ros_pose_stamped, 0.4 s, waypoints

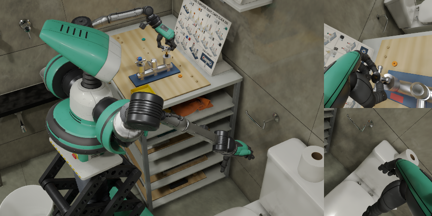R 362 -468 933, 0 0 -100, 100 0 0, 96, tips 15 -12 123, 21 106 124, 4 106 125, -13 107 122, -28 104 102. L 621 238 977, 0 0 -100, -47 88 0, 10, tips 18 -29 107, 18 -64 108, 6 -45 63, -10 -42 56, -22 -42 52. Base. Camera -407 -1041 2045, 45 59 -67, 77 -63 -4
right_pose: {position: {x: 0.3616, y: -0.4683, z: 0.9328}, orientation: {x: -0.707, y: -0.707, z: 0.000, w: 0.000}}
right_gripper: {position: 0.0960}
right_thumb: {thumb_x: 0.0149, thumb_y: -0.0120, thumb_z: 0.1231}
right_index: {index_x: 0.0211, index_y: 0.1057, index_z: 0.1242}
right_middle: {middle_x: 0.0040, middle_y: 0.1063, middle_z: 0.1253}
right_ring: {ring_x: -0.0125, ring_y: 0.1067, ring_z: 0.1216}
right_little: {little_x: -0.0282, little_y: 0.1044, little_z: 0.1022}
left_pose: {position: {x: 0.6214, y: 0.2384, z: 0.9773}, orientation: {x: 0.244, y: -0.970, z: -0.001, w: 0.002}}
left_gripper: {position: 0.0102}
left_thumb: {thumb_x: 0.0181, thumb_y: -0.0290, thumb_z: 0.1066}
left_index: {index_x: 0.0179, index_y: -0.0636, index_z: 0.1084}
left_middle: {middle_x: 0.0062, middle_y: -0.0447, middle_z: 0.0629}
left_ring: {ring_x: -0.0104, ring_y: -0.0416, ring_z: 0.0564}
left_little: {little_x: -0.0218, little_y: -0.0415, little_z: 0.0515}
base: {forward: 0.0000, left: 0.0000, turn_left: 0.000}

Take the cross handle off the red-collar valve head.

right_pose: {position: {x: 0.3614, y: -0.4684, z: 0.9327}, orientation: {x: -0.707, y: -0.707, z: 0.000, w: 0.000}}
left_pose: {position: {x: 0.6418, y: 0.2819, z: 0.9876}, orientation: {x: 0.319, y: -0.948, z: -0.001, w: 0.002}}
left_gripper: {position: 0.0000}
left_thumb: {thumb_x: 0.0183, thumb_y: -0.0352, thumb_z: 0.1039}
left_index: {index_x: 0.0198, index_y: -0.0545, index_z: 0.1045}
left_middle: {middle_x: 0.0062, middle_y: -0.0447, middle_z: 0.0628}
left_ring: {ring_x: -0.0103, ring_y: -0.0436, ring_z: 0.0555}
left_little: {little_x: -0.0211, little_y: -0.0407, little_z: 0.0522}
base: {forward: 0.0000, left: -0.0002, turn_left: 0.000}
